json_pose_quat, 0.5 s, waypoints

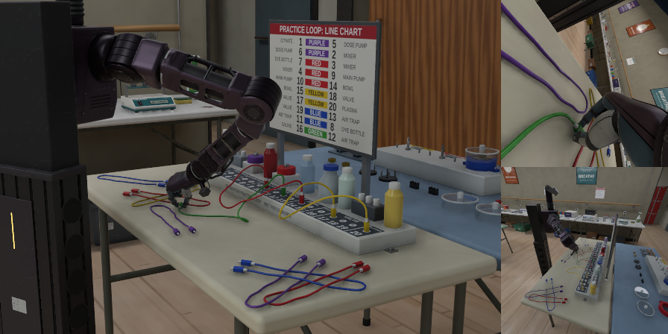R 295 -126 14, 45 27 -85, -37 92 9, 2, tips 13 28 105, 14 48 106, 5 37 55, -8 35 49, -18 34 44. Base. Camera -1146 -1191 526, 84 49 -22, 50 -86 0
{"arm": {"position": [0.295, -0.126, 0.014], "rotation": [0.258, -0.172, 0.946, 0.095], "gripper": 0.002, "thumb": [0.013, 0.028, 0.105], "index": [0.014, 0.048, 0.106], "middle": [0.005, 0.037, 0.055], "ring": [-0.008, 0.035, 0.049], "little": [-0.018, 0.034, 0.044]}, "base": [0.000, 0.000, 0.000]}

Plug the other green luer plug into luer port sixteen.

{"arm": {"position": [0.294, -0.126, 0.012], "rotation": [0.388, -0.157, 0.900, 0.121], "gripper": 0.000, "thumb": [0.014, 0.032, 0.104], "index": [0.014, 0.044, 0.104], "middle": [0.005, 0.037, 0.059], "ring": [-0.008, 0.035, 0.052], "little": [-0.018, 0.034, 0.047]}, "base": [0.000, 0.000, 0.001]}
